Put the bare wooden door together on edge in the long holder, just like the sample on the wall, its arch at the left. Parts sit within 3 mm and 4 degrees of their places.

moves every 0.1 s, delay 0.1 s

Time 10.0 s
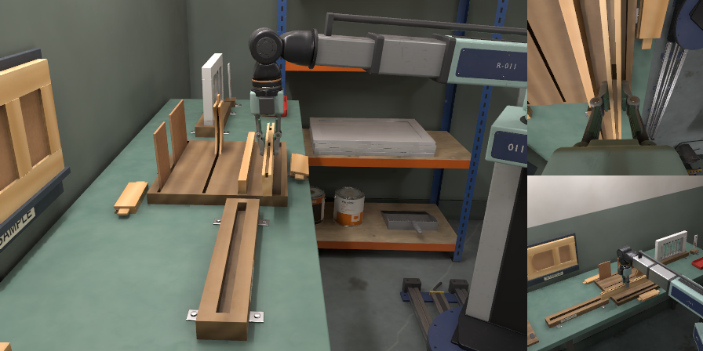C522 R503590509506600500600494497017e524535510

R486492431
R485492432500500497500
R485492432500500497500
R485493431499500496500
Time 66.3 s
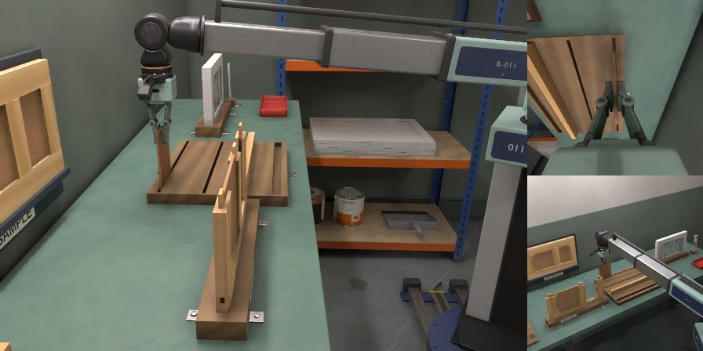C522 R444584512500600500400500503005e469529514

R500488500
R500481500
R500477500
R500475500
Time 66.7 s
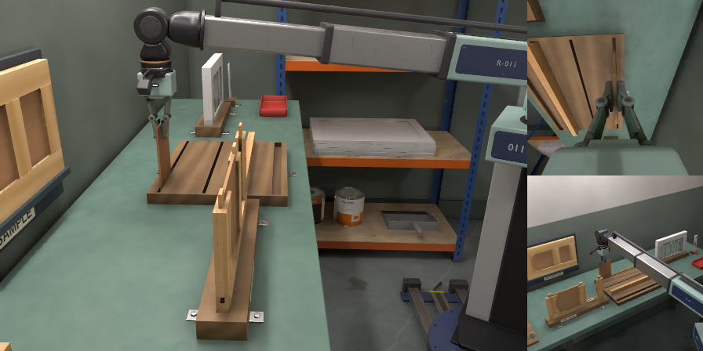C522 R444579512500600500400500503005e469525514

R500476500
R500482500
hold
hold
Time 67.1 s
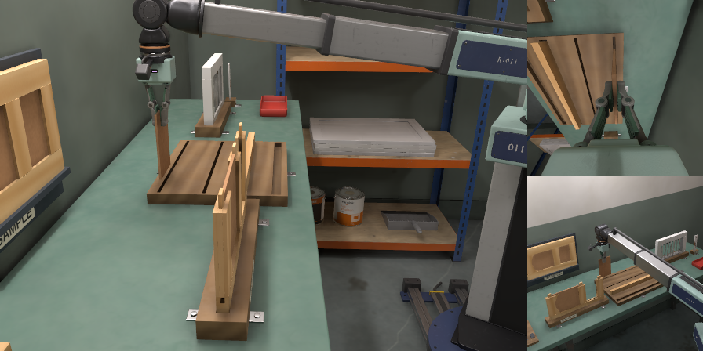C522 R444573512500600500400500503005e469519514

hold
hold
hold
R507490491
R515479482
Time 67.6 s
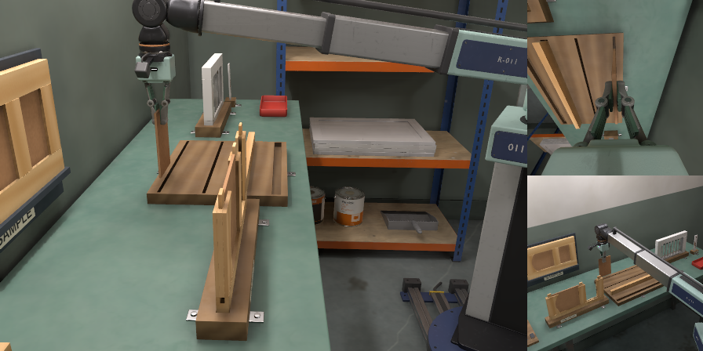C522 R444572512500600500400500503005e469519513

R525466471
R530459464
R533455460
R534453459
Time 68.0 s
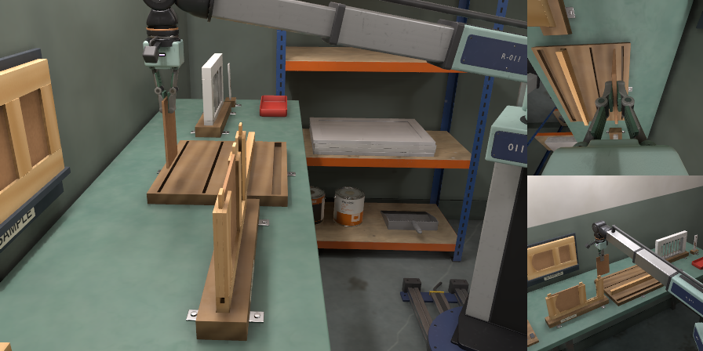C522 R453560501499600501400499503005e477508504

R535453458
R535453458
R535453458
R535452458
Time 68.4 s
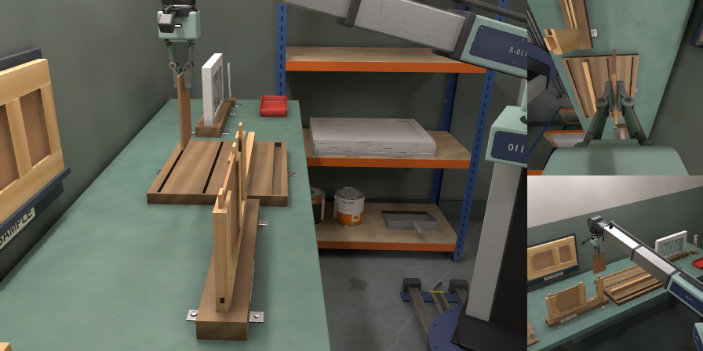C522 R464545488499600501400499503005e488495492

R534452458
R535454457
R537460455
R540469452
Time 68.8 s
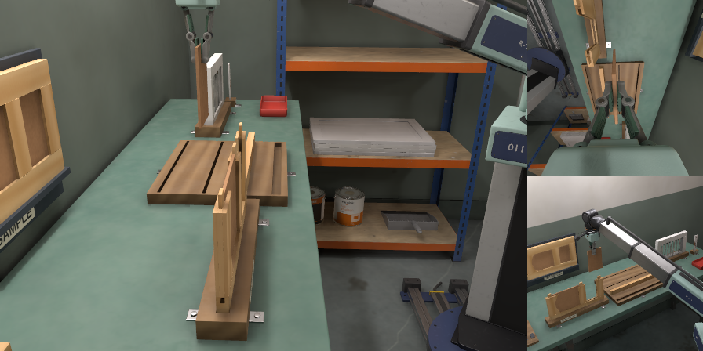C522 R475531474499600501400499503005e498482480

R541481451
R538493454
R529505465
R519514477
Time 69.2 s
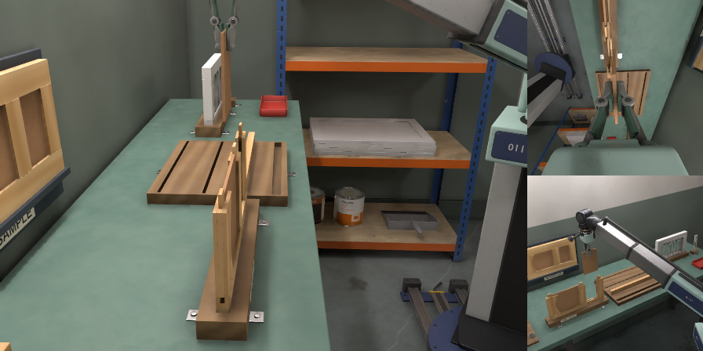C522 R487526460499600501400499503005e510479467

R509514489
hold
R501503498499500500500
hold
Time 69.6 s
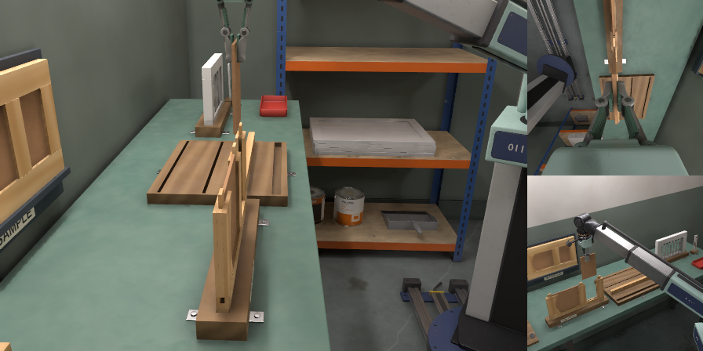C522 R490530457500600500400500503005e512482465

hold
hold
hold
R500505500
R500509500
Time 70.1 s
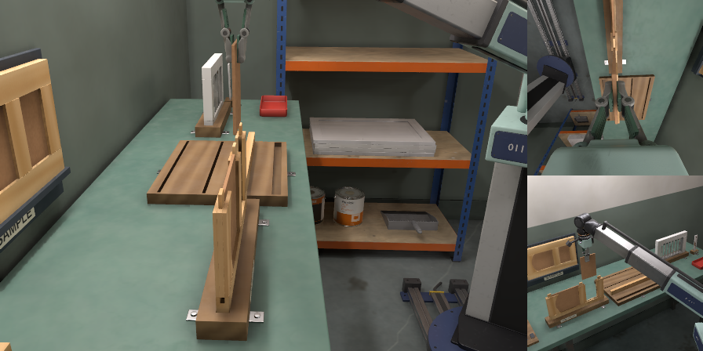C522 R490530457500600500400500503005e512482465

R500513499
R500515499
R500516500
R500517500
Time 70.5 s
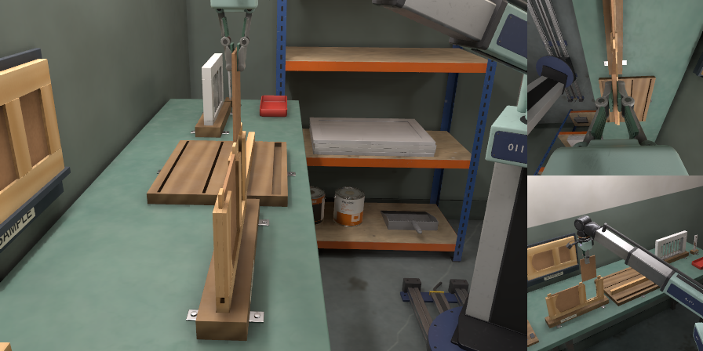C522 R490535457500600500400500503005e512486465

R500517500
R500515500
R500511500
hold
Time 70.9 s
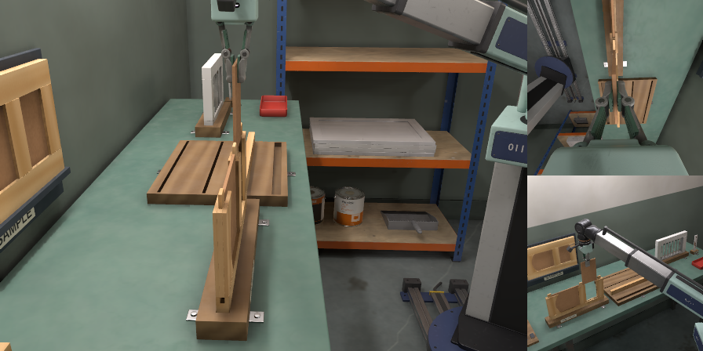C522 R490538457499600499400499503005e512490466

hold
hold
hold
R500500498
R500494498
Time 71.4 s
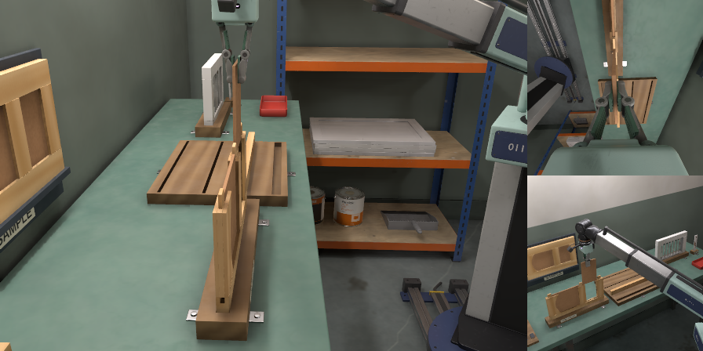C522 R490539457499600500400499503005e512490466

R500486498
R500480499
R500477500
R500479500
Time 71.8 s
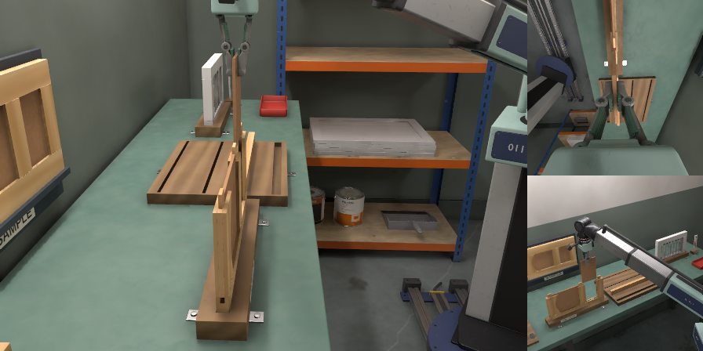C522 R490534457500600500400500503005e512485465

R500486501
R500492501
hold
hold
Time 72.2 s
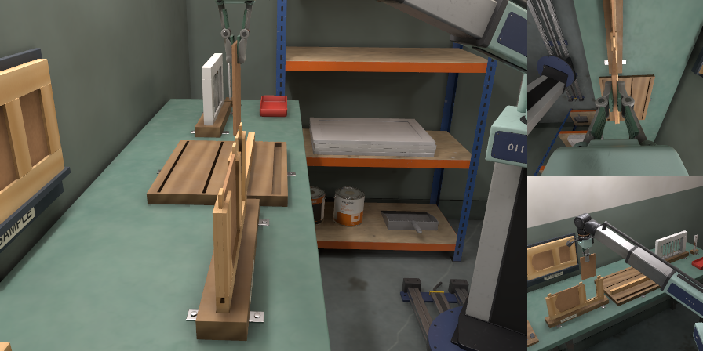C522 R490530457500600500400500503005e512482466

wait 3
R500504500502500500500
R500508500503500500500
R500513500
R500515500502500500500
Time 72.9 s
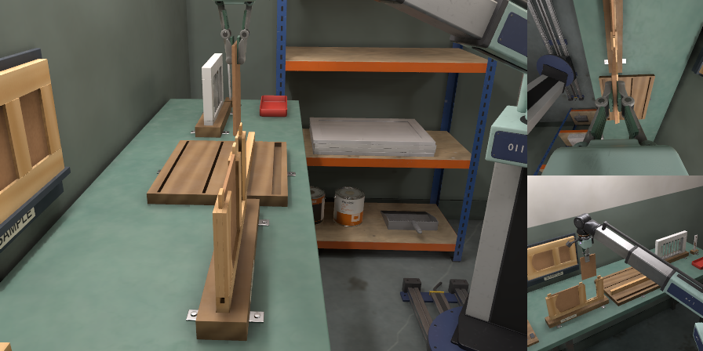C522 R490531457500600502400500503005e512484464

R500517501
R500518500
R500517500
R500515500
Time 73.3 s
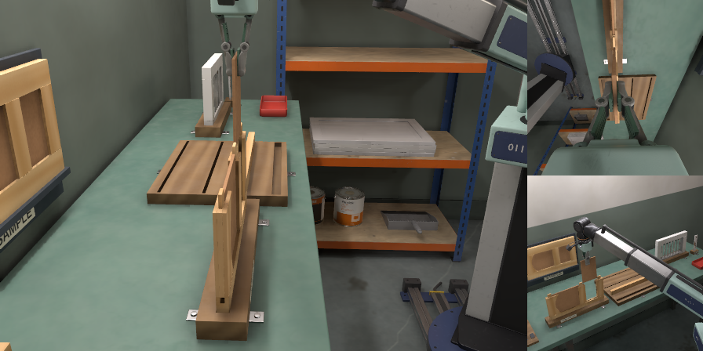C522 R490537457500600503400500503005e512489464

R500510500
R500506500
hold
hold
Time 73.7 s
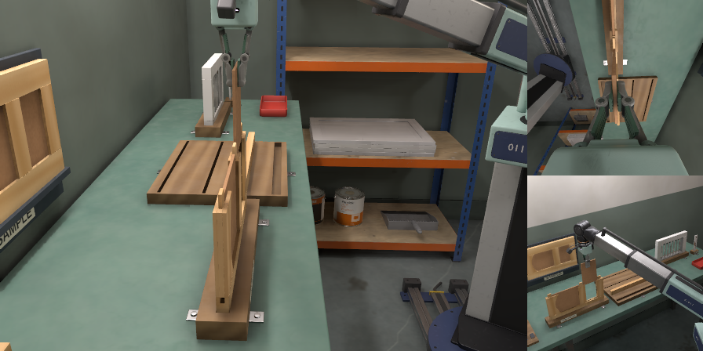C522 R490540457500600503400500503005e512491464

hold
R500514500
R500528500
R500542500
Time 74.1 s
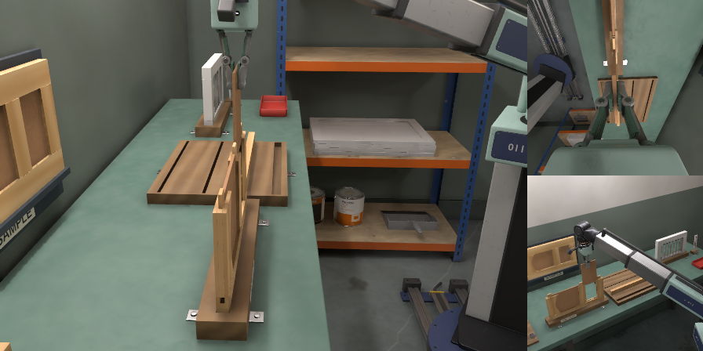C522 R490544457500600503400500503005e512494464

R500548500
R501551500
R501550500
R500545500
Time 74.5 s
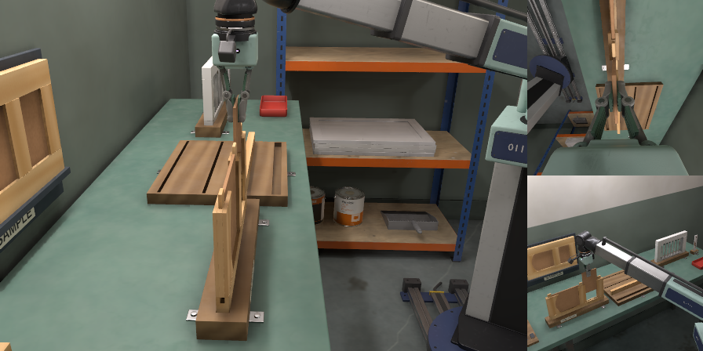C522 R490560457500600503400500503005e513508464

R500537500
R500529500
R500522501
R500516500
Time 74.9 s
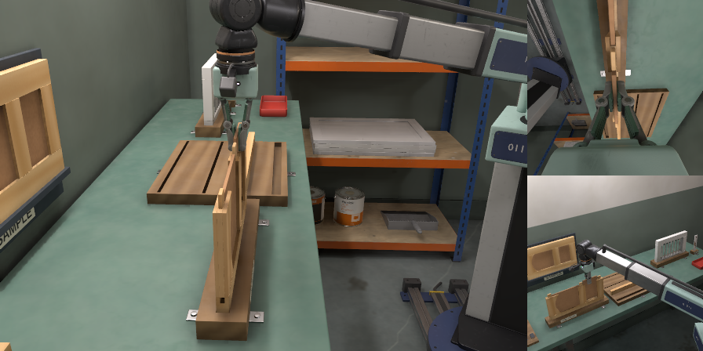C522 R490570457500600503400500503005e513518464

R500512500
hold
R500504500
hold
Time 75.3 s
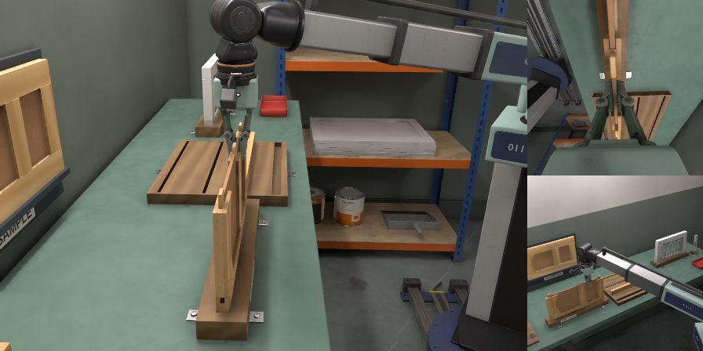C522 R490573457500600503400500503005e513520464

hold
R500501500500500500518
hold
hold
R500500500
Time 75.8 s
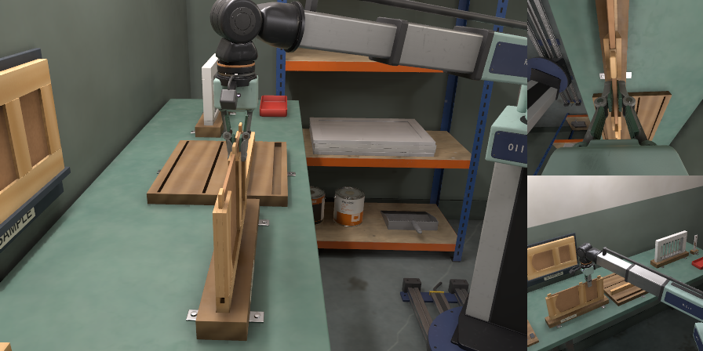C522 R490573457500600503400500503024e513520465

hold
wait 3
R500485500
R500470502500500500504
R500458511
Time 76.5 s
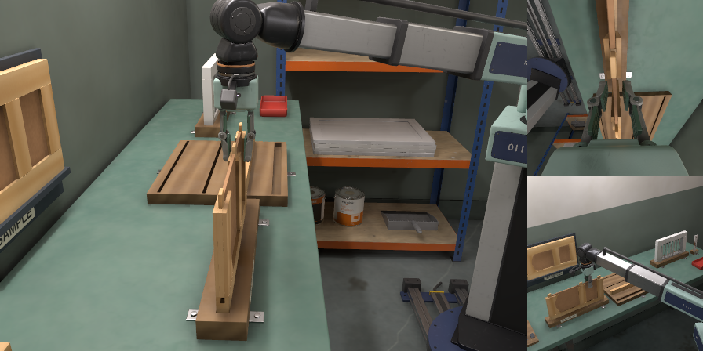C522 R490571457500600503400500503024e513517465

R501455524499500500512
R501461541
R502471555499500500504
R501487565
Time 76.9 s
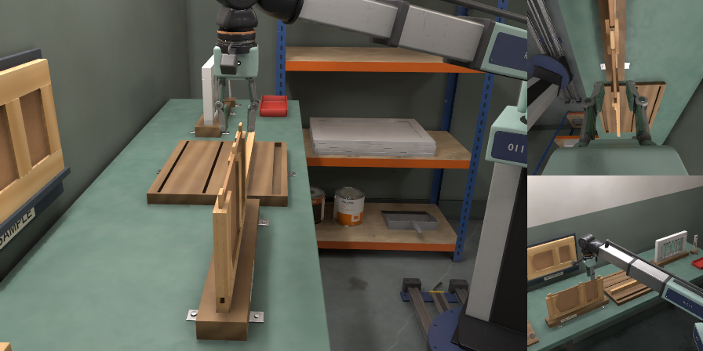C522 R490558465499600502400499503039e513506474

R501503569
R502519568
R502530565
R502537563500500500500
